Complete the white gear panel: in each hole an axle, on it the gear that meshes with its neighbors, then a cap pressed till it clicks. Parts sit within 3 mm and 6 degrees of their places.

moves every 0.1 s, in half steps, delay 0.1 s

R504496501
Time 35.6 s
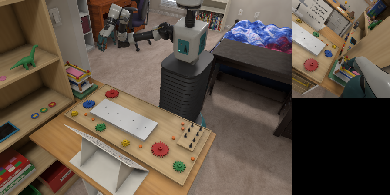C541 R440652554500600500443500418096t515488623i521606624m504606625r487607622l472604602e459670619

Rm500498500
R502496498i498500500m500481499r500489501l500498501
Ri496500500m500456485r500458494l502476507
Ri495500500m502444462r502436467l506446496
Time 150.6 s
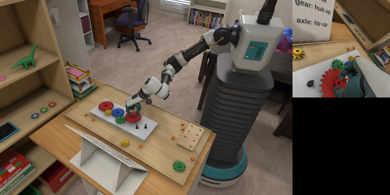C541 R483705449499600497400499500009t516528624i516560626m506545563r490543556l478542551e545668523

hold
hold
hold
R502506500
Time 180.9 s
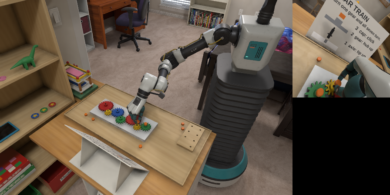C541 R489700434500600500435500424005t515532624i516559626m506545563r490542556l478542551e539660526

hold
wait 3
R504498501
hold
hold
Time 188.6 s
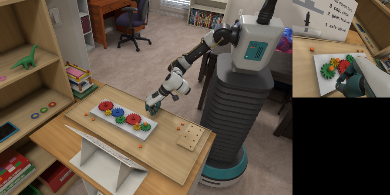C541 R512697444500600500402500478000t515538624i517552626m506544572r490540563l479539557e553675525

R587492484500480500500i499516499l500500502
R602496480500474500500t500493500r500500501
R608504478500470500500
R608518478502468500500
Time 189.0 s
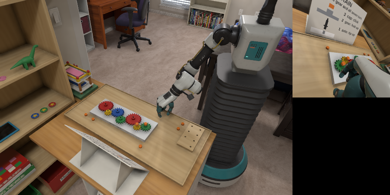C541 R532696440500600499408500461018t515524624i515570625m507544574r490540566l479539560e572689517

R597534483502468500500
R572552488500474500500
R543558494500482500500
R521554497500490500500
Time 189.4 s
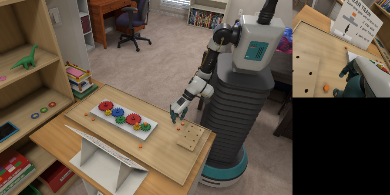C541 R547706437500600500417500445018t515523624i515570625m507544574r490540566l479539560e594695515

R508538499
R504518501498498500500
hold
hold
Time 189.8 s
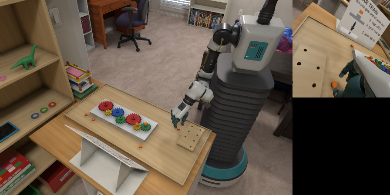C541 R548711437500600500418500443018t515523624i515570625m507544574r490540566l479539560e596696518

hold
R500518500t500504500i500497500
R500538500t500506500i500495500
R500536500
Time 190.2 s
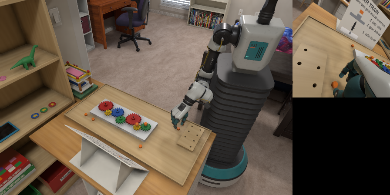C541 R548715437500600500418500443014t515526624i515568625m507544574r490540566l479539560e596696520

R502520500t500505500i500495500
R502506500500500500500t500504500i500495500
R502500500t500504500i500495500
Rt500505500i500494500
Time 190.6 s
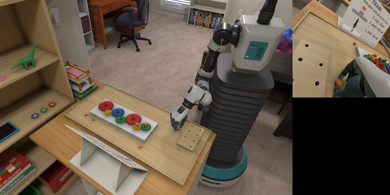C541 R548717436500600499418500443007t515531625i515564626m507544574r490540566l479539560e597696521

R502496500t500505500i501493500
R502482500t500502499i500496499
R500466502502504500500t501506498i502492497m500500498r500501499l500500499
R490444503500508500500t501511496i502489496m500500497r500500497l501500497
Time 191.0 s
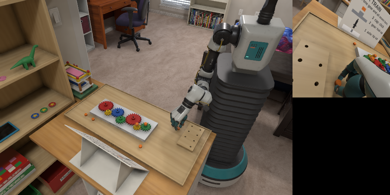C541 R548716437500600500418500443006t515532625i515561626m507544574r490540566l479539560e597696520

R475430503500514500500t502513496i502489496
R451428507500520500500t501513496m500500497r500500497
R426436512500524500500i501489496m500500497r500500497l501500497
R409452516500528500500m500500497
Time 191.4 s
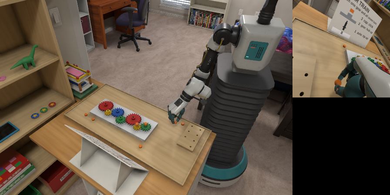C541 R538702438500600499411500455004t515533624i516561625m507544570r491540562l479539556e581692517

R401470519502530500500t502512497m500500497r500500497
R399482518500532500500m500500497r499500497l500500498
R399490518500532500500
R399494518500532502500t502512496m500500497r500501498l500501498
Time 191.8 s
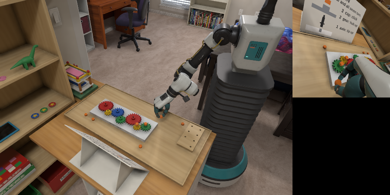C541 R520698442500600500404500472004t515533625i516560625m507544567r490540559l479539554e563684520

R399496518500530502500
R399498518500528502500
R401498517500526500500m500501498r499501499l500501499
R411500516500522500500
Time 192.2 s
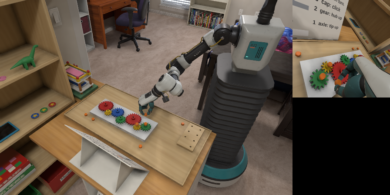C541 R499698446500600500400500493004t515533624i515561625m507544565r491541558l479540552e549672523

R425502514500516502500
R446506511500510502500m500500499r500501499l500501499
R465508507500506502500
R483506504
